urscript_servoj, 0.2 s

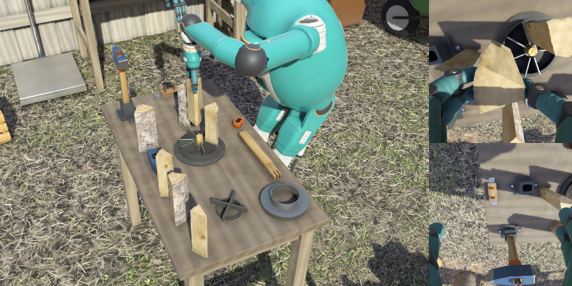R joints 107 75 -46 116 116 -112 -16, 386 -209 1112, 0 1 -100, 0 100 1, 126, tips 0 -75 146, 12 74 147, -12 74 147. L joints 109 54 -73 112 -81 89 157, 428 77 953, -1 -1 -100, 27 96 -1, 42, tips 0 29 145, 12 -31 147, -12 -30 147. Torso joints 431. Base. Camera 944 1445 1879, -31 -71 -63, -91 40 -1
servoj([1.8722, 1.3105, -0.8073, 2.0263, 2.0327, -1.9512, -0.2866]) # right
rq_move(0) # right
set_thumb([0.000, -0.075, 0.146]) # right
set_index([0.012, 0.074, 0.147]) # right
set_middle([-0.012, 0.074, 0.147]) # right
servoj([1.8974, 0.9430, -1.2826, 1.9543, -1.4170, 1.5483, 2.7322]) # left
rq_move(170) # left
set_thumb([0.000, 0.029, 0.145]) # left
set_index([0.012, -0.031, 0.147]) # left
set_middle([-0.012, -0.030, 0.147]) # left
set_torso([0.431])
set_base([0.000, 0.000, 0.0000])

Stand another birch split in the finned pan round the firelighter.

servoj([1.8705, 0.9837, -1.2818, 1.9651, -1.4260, 1.5370, 2.6906]) # left
rq_move(200) # left
set_thumb([0.000, -0.006, 0.129]) # left
set_index([0.012, -0.001, 0.137]) # left
set_middle([-0.012, 0.000, 0.137]) # left
